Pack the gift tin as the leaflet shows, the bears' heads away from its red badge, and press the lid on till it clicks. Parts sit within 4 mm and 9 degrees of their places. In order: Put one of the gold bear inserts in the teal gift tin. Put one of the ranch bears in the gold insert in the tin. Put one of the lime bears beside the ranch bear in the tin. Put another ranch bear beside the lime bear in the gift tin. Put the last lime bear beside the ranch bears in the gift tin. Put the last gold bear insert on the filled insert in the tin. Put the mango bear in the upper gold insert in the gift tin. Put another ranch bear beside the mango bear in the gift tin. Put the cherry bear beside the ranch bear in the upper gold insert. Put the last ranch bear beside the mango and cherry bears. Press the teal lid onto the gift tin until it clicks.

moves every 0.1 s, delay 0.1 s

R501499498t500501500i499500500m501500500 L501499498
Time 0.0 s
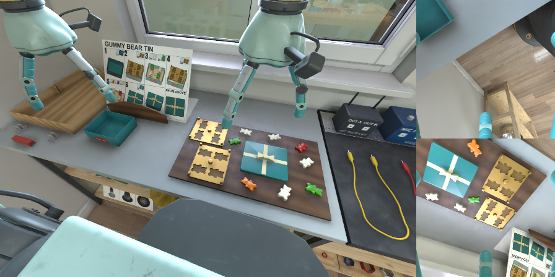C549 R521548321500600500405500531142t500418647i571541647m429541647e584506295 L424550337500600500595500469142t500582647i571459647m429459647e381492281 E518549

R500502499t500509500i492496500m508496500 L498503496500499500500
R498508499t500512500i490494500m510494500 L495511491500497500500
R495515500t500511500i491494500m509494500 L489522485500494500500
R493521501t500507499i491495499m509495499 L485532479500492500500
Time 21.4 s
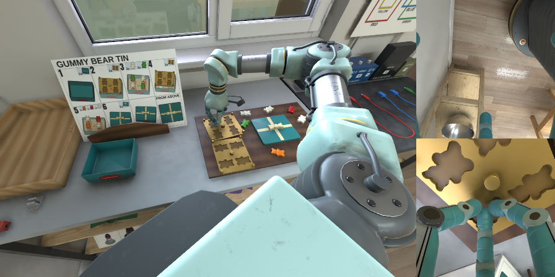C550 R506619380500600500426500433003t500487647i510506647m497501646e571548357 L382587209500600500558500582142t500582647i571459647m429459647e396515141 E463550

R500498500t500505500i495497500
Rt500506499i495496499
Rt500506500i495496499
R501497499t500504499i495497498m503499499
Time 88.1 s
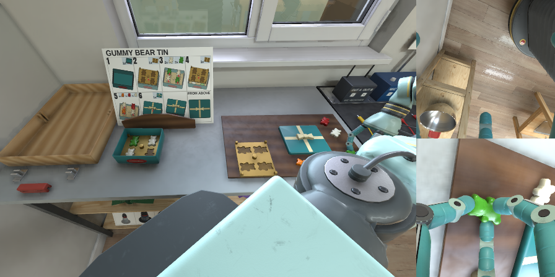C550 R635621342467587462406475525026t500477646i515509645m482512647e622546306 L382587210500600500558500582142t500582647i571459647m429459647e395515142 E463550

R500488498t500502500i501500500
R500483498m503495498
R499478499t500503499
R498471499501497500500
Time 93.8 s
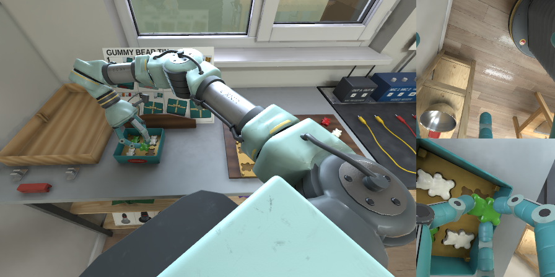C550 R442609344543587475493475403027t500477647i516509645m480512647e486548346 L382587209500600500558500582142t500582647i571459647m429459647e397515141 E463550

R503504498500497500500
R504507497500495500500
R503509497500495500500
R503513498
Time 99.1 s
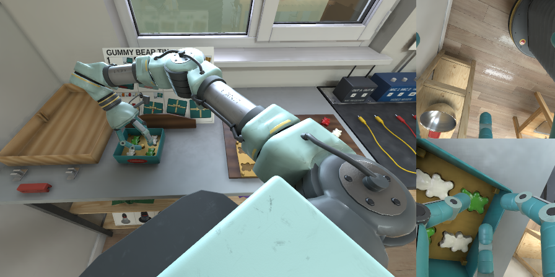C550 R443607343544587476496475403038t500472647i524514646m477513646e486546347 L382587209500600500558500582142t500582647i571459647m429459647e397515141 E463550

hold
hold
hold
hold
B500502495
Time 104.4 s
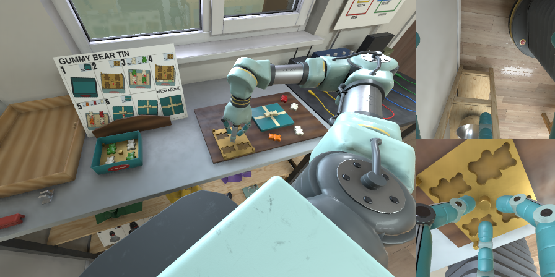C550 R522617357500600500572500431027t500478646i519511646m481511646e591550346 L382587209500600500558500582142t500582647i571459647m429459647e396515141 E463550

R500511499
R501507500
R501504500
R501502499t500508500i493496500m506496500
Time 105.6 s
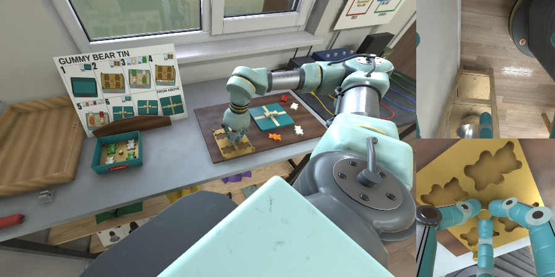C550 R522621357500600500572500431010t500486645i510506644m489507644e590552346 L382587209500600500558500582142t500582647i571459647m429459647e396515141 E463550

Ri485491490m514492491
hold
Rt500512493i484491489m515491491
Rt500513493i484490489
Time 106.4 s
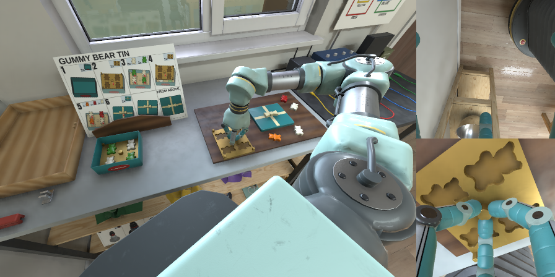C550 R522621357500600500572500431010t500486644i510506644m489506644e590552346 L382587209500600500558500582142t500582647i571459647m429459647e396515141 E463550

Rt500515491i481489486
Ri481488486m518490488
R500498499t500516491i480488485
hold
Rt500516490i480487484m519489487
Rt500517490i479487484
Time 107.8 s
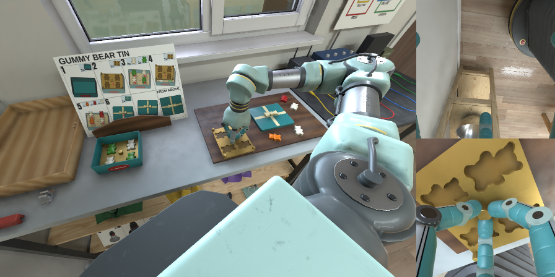C550 R522618357500600500572500431009t500486644i510506644m489506644e591551346 L382587209500600500558500582142t500582647i571459647m429459647e396515141 E463550

R500480499500499500500
R497472498500493500500
R491465497500487500500t500518489m520489487
R474462494500479500500
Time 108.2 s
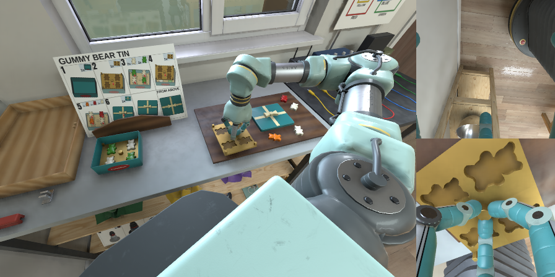C550 R520610356500600500577500436009t500487644i510506644m489506644e590549346 L382587209500600500558500582142t500582647i571459647m429459647e396515141 E463550

R457465490500473500500
R442474487500469500500
R435483485500468500500
R431490484500468500500
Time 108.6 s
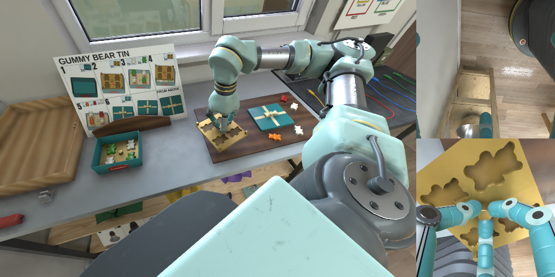C550 R503601353500600500593500464009t500487644i510506644m489507644e574544355 L382587209500600500558500582142t500582647i571459647m429459647e396515141 E463550

R431494483499468500500
R431496484499468500500
R431498484500468501500
R431499484500468501500m519489488
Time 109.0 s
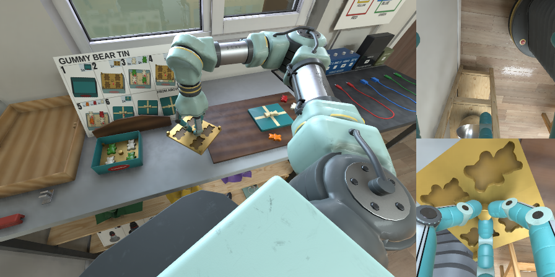C550 R480599348501600499600499502009t500487644i510506644m489507644e548542362 L382587209500600500558500582142t500582647i571459647m429459647e396515141 E463550

R431501484500468501500
R431502485500468501500
R431504485500469501500
R432505485500469501500
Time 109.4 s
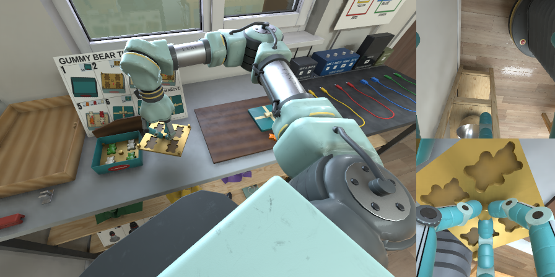C550 R456600343501600499592499539009t500487644i510506644m489507644e524540361 L382587209500600500558500582142t500582647i571459647m429459647e397515141 E463550

R436506485500470501500
R446505487500474501500
R458504490500480501500i478486482
R475502494500488501500
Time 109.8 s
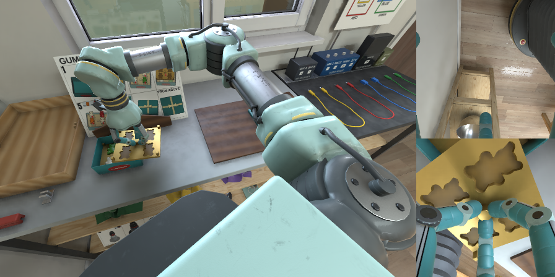C550 R438602338501600499577500563009t500487644i510506644m489507644e508539357 L382587209500600500558500582142t500582647i571459647m429459647e397515141 E463550

hold
hold
hold
hold
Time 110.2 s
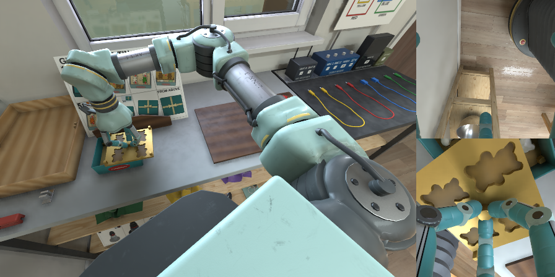C550 R433603337501600499572500569009t500487644i510506643m489507644e501539354 L382587209500600500558500582142t500582647i571459647m429459647e397515141 E463550

hold
R494501502
R486504504
R476507507499500499500
R470509509
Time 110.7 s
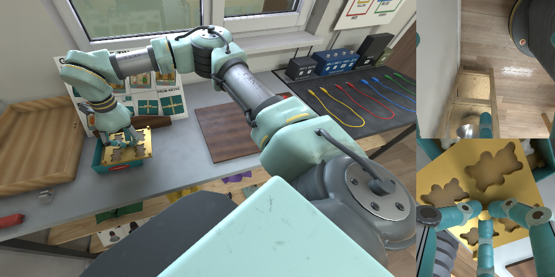C550 R430604338501600499572500569009t500487644i510506643m489507644e497540353 L382587209500600500558500582142t500582647i571459647m429459647e397515141 E463550

R469509509i478485482m518489489
R473509508
R479506506500499500500
R485505505
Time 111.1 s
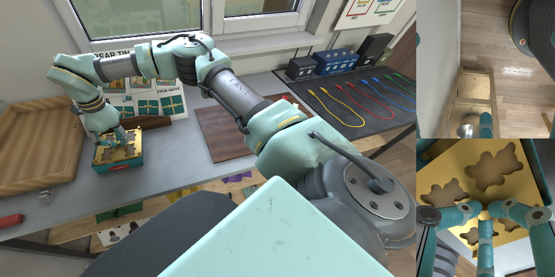C550 R420608341502600498572500569009t500487644i510506643m488506644e488542347 L382587209500600500558500582142t500582647i571459647m429459647e397515141 E463550

R491504503
R497505501
R500504500
hold
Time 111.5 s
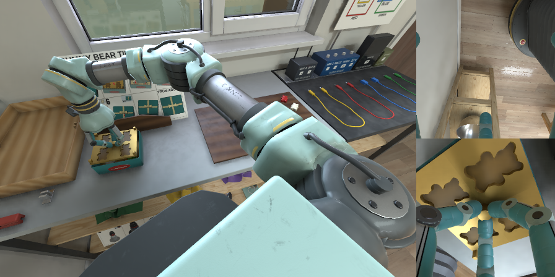C550 R416610342502600498572500570009t500487644i510506643m488506645e486544346 L382587209500600500558500582142t500582647i571459647m429459647e397515141 E463550

hold
hold
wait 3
R503498500
hold
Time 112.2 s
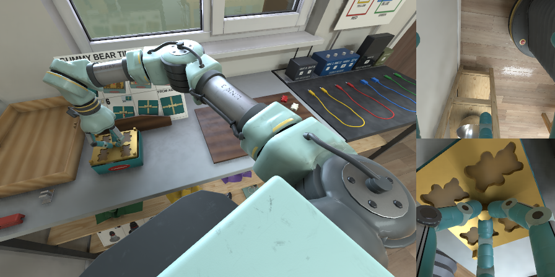C550 R416610342502600498572500570009t500487644i510506643m488506645e486544346 L382587209500600500558500582142t500582647i571459647m429459647e397515141 E463550

hold
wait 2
R501500499
R501501499
R502503499
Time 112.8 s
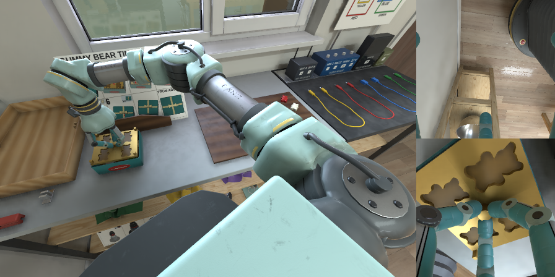C550 R416610342502600498572500570009t500487644i510506643m488506645e486544346 L382587209500600500558500582142t500582647i571459647m429459647e397515141 E463550

R502504500
R502504500
R502504500
R501503500
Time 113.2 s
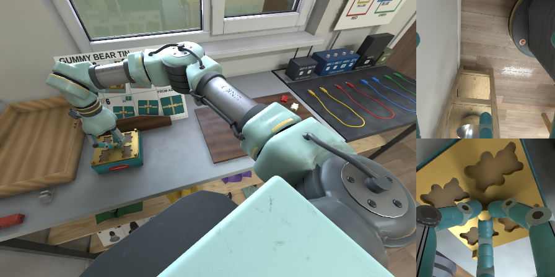C550 R417612342502600498572500570009t500487644i510506643m488506645e486545346 L382587209500600500558500582142t500582647i571459647m429459647e397515141 E463550

hold
hold
R502499499t500519488i479484481m518490489
hold
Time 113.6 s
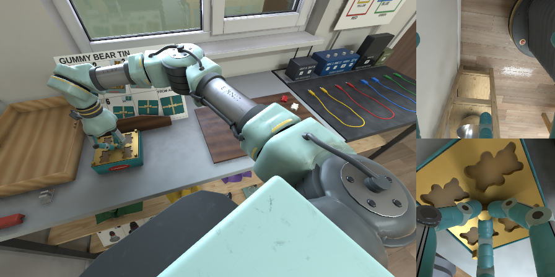C550 R416613342502600498572500570009t500487644i510506643m488507645e486546346 L382587209500600500558500582142t500582647i571459647m429459647e397515141 E463550

hold
R502502500
R502506500
R502508500
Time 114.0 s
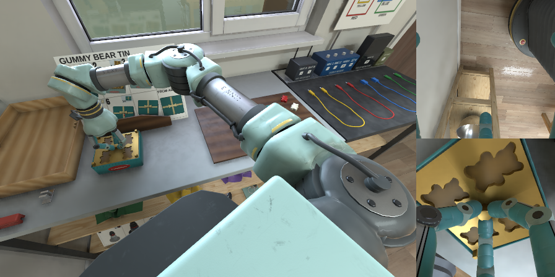C550 R417614342502600498572500570009t500487644i510506643m488507645e486546346 L382587209500600500558500582142t500582647i571459647m429459647e397515141 E463550

R501508500500501500500
R501506499
R501504499t500514492i483488487m513492493
R502502500t500505497i494496496m505497498
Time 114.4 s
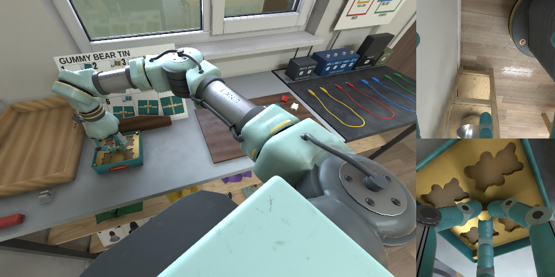C550 R417617342502600498572500569009t500487644i510506643m488507645e485548346 L382587209500600500558500582142t500582647i571459647m429459647e397515141 E463550

R502500500t500499500i501500500m499500500
Rt500498500i502501500m498501500
Rt500498500m498501500
hold
hold
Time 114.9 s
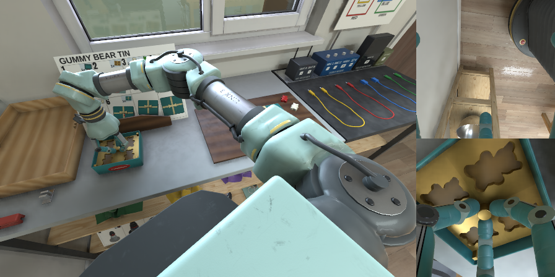C550 R417617342502600498572500569015t500483644i512507644m486508645e486548346 L382587209500600500558500582142t500582647i571459647m429459647e397515141 E463550

hold
R501497500t500501500
R501495500
R501491499
R502489499
R502486499i501501500m499501500
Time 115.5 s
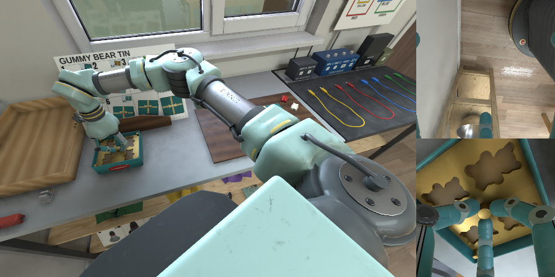C550 R416616342502600498572500569015t500484644i512507644m486508645e486547346 L382587209500600500558500582142t500582647i571459647m429459647e397515141 E463550

R503483500500501500500t500495501i506503502m495503501
R509476501499507499500t500485501i515508502m487508501
R518471502498515499500t500483502i515509502m486508501
R536472504497524498500i511507501
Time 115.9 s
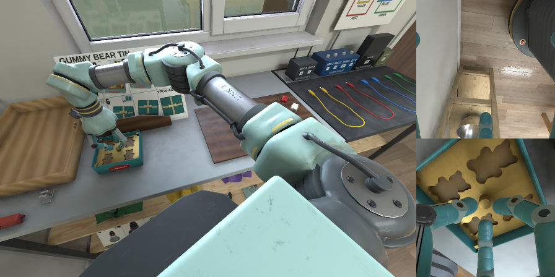C550 R418610343503600498575500566034t500474645i521512645m478513646e488542347 L382587209500600500558500582142t500582647i571459647m429459647e397515141 E463550

R553477507497531497500i506504501
R566484509497535495500
R571490509497536494500t500499500m499501500
R572494509497537494500e560505522
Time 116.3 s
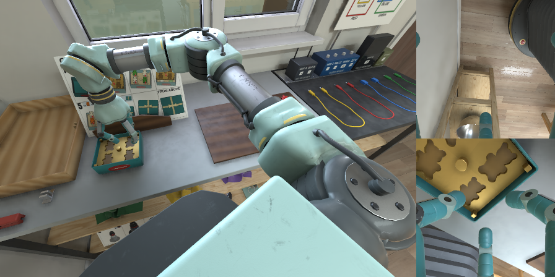C550 R435603345504600493593498536052t500466647i529517646m471517646e506540356 L383587209500600500558500582142t500582647i571459647m429459647e397515141 E463550

R571496509498537494500e563509519
R572498509498537493500
R572497509498536492500
R572499509498536492500
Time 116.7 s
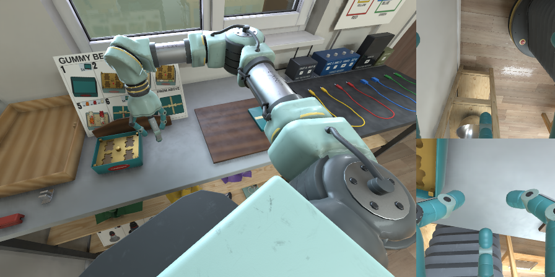C550 R459602348507599488599492493052t500466647i529517647m470517646e528542362 L382587209500600500558500582142t500582647i571459647m429459647e397515141 E463550

R571499509499536492500
R571499509499536491500
R572499509499536490500
R572499509499536490500
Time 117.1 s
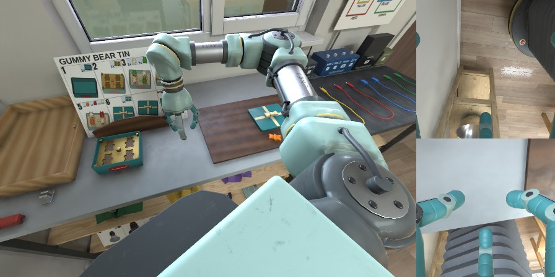C550 R483602351510598483586483453052t500466647i529517647m470517646e550544362 L382587209500600500558500582142t500582647i571459647m429459647e396515141 E463550

R571499508500536490500
R571500509500536490500
R571501509500535489500
R571502509500535488500
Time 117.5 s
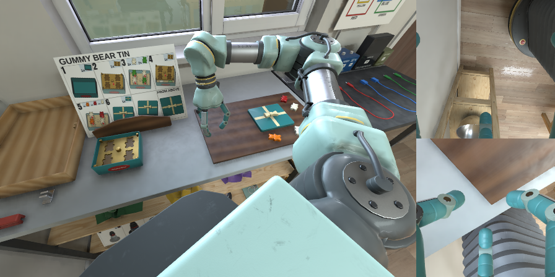C550 R507602354513597478556474421052t500466647i529517647m470517646e571545356 L382587209500600500558500582142t500582647i571459647m429459647e396515141 E463550

R570504508501535488500
R570506508502535487500
R570509508502535487500
R570511509502534486500
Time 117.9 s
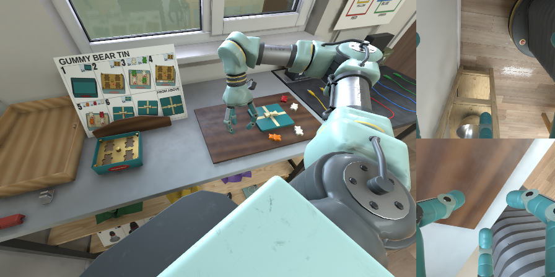C550 R530604358516595473516470406053t500466647i529517647m470517646e589547347 L382587209500600500558500582142t500582647i571459647m429459647e396515141 E463550

R569514509502534486500
R567515508502533486500
R564516507502532486500
R555514506502527488500
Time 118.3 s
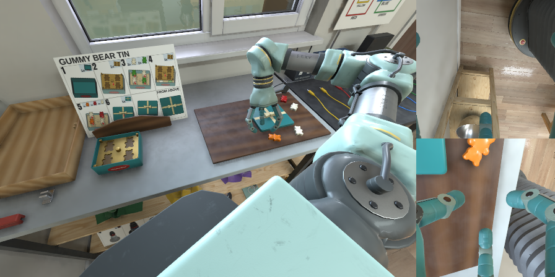C550 R553608361519593468473473408053t500466647i529517647m470517646e601549338 L382587209500600500558500582142t500582647i571459647m429459647e396515141 E463550

R544511505502521490500
R527506503502513494500
hold
hold
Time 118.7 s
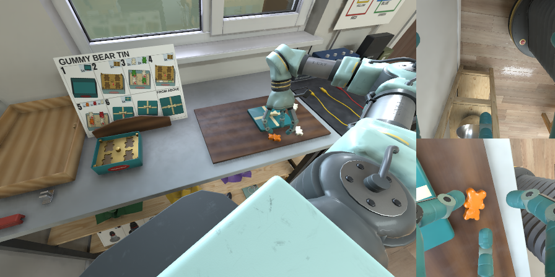C550 R567612363520591465449479416053t500466647i529517647m470517646e605550334 L382587209500600500558500582142t500582647i571459647m429459647e395515141 E463550

hold
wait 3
R499499499
hold
hold
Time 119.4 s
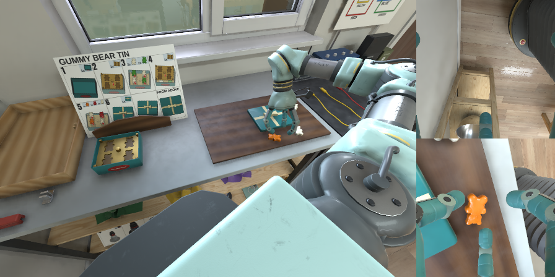C550 R568612363520591465449479417053t500466647i529517647m470517646e605550334 L382587209500600500558500582142t500582647i571459647m429459647e396515141 E463550

hold
hold
R496502496
R492505494
R489511492
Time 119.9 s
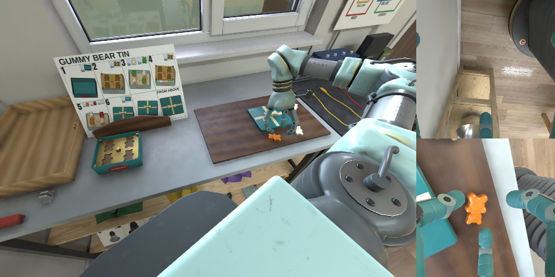C550 R567613362520591465449480417053t500466647i529517647m470517646e604550334 L382587209500600500558500582142t500582647i571459647m429459647e396515141 E463550

R490515493500501500500
R493516494
R497514496
R499511498
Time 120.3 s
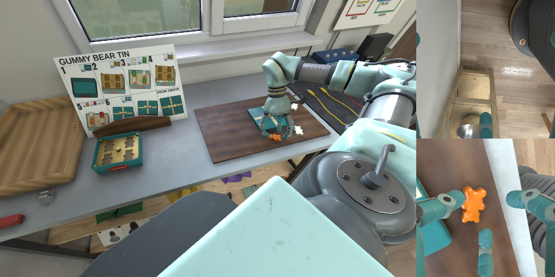C550 R564618360520591465448479417053t500466647i529517647m470517646e603551335 L382587209500600500558500582142t500582647i571459647m429459647e396515141 E463550

R500508499
R500505500
R500503500t500504500i497498500m503498500
R501502499t500508500i494496500m506496500
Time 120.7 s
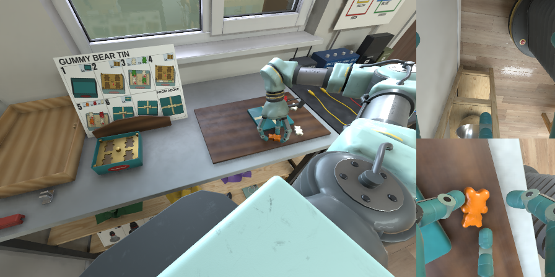C550 R563621360520591465448479417052t500466646i529517647m470517646e603551336 L382587209500600500558500582142t500582647i571459647m429459647e396515141 E463550

Rt500503499i495497499m504497499
Rt500503499i495497498m505497498
Rt500503500i495497499m505497499
Rt500503500
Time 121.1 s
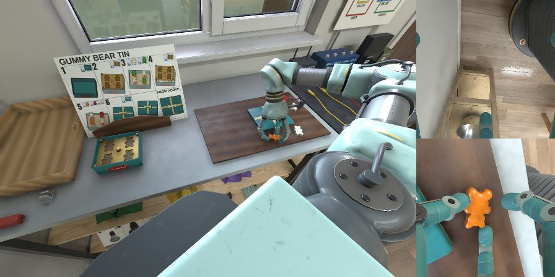C550 R564622360520592465448480417040t500471645i523513645m475515646e603551336 L382587209500600500558500582142t500582647i571459647m429459647e396515141 E463550

Ri498499500m503497500
Rt500503499m503496499
Ri499499500
Rt500504500
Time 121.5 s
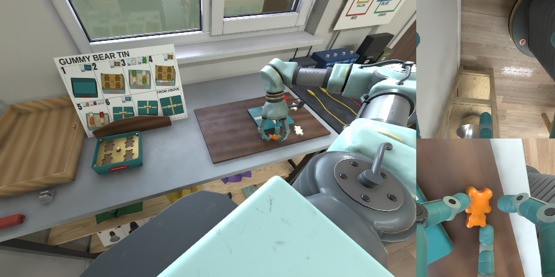C550 R564622360520592465448480417037t500472646i520512645m476515646e603551336 L382587209500600500558500582142t500582647i571459647m429459647e396515141 E463550

hold
hold
hold
R501499498
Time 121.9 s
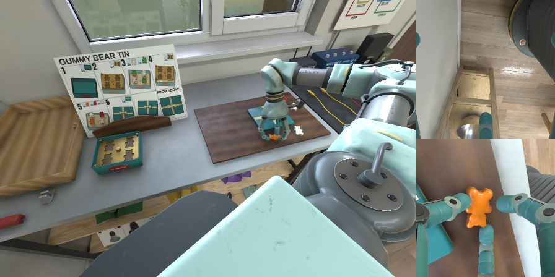C550 R564621360520592465448480417036t500472646i520511645m476515646e603551336 L382587209500600500558500582142t500582647i571459647m429459647e396515141 E463550

R501496498t500503499m503495499
R501492498
R500488499i501501500m502495499
R500483499
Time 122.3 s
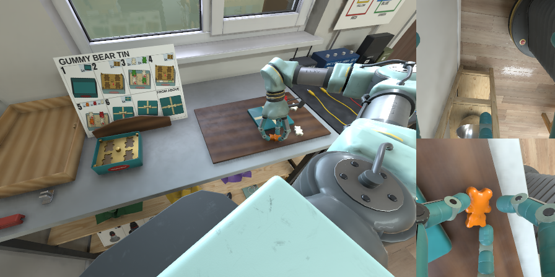C550 R564620360520591465448479417037t500472647i520511645m476515647e603551335 L382587209500600500558500582142t500582647i571459647m429459647e396515141 E463550

R499479499
R497472498501503500500
R491466497501506500500
R476462495501509500500
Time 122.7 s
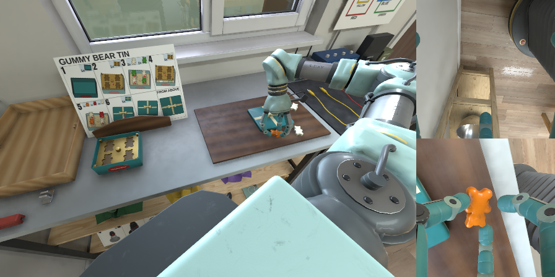C550 R562611360519592465446480418037t500472647i521512645m475514647e604550334 L382587209500600500558500582142t500582647i571459647m429459647e396515141 E463550

R459463492502511500500
R445471490502512500500
R438480488502513500500
R434488487501514500500e466496528 Le500500501
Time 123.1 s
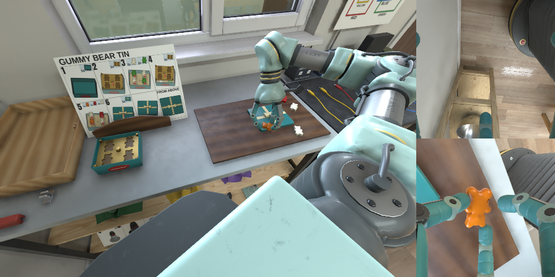C550 R546601357514593465435482426038t500472647i521512645m475514647e597548341 L382587209500600500558500582142t500582647i571459647m429459647e396515141 E463550

R433492487501514501500e463496528
R433495487501514501500e460499528
R433495487501514501500
R432497487501514501500
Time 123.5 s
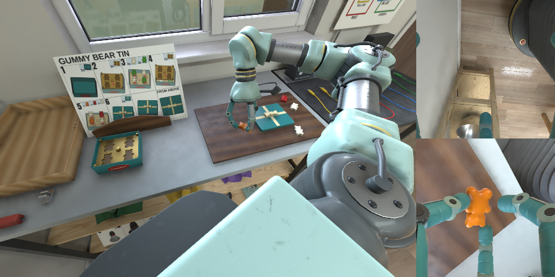C550 R523599353509593465424483437038t500472647i521512645m475514647e584547350 L382587209500600500558500582142t500582647i571459647m429459647e396515141 E463550

R432497487501514501500
R432498487501515501500i499499500
R433498487500515501500t500504499m503495499
R433499487500514502500
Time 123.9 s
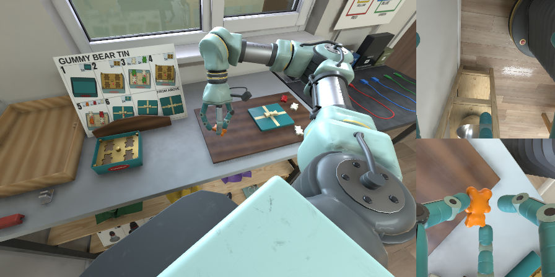C550 R503599349503594465416484448037t500472647i520512645m475514647e572549356 L382587209500600500558500582142t500582647i571459647m429459647e396515141 E463550

R433499487500514502500
R433499487500514501500
R433499487500514501500
R433500487500514501500
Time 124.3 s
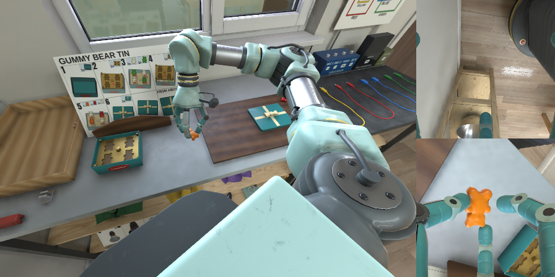C550 R476599345496594465408483465037t500472647i520511645m475514647e548554362 L382587209500600500558500582142t500582647i571459647m429459647e396515141 E463550

R433501487499514501500
R433502487499514502500
R434504488499514501500
R434506488499514501500
